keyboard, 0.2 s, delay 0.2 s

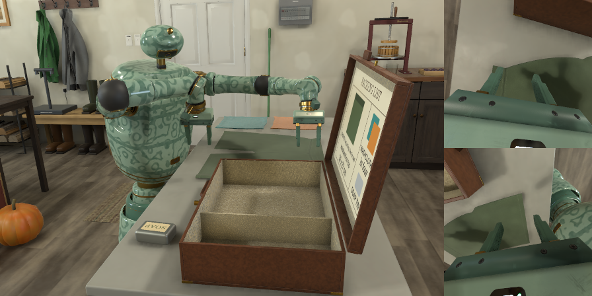R -95 399 1308, 2 98 19, -99 0 15, 63. L 304 436 1350, -6 94 -35, -99 0 16, 60. Base. Camera 546, -1 31 95, 100 4 0

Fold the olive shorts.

R> d7 f29 w3 i1 x3 L> d9 f22 s1 k1
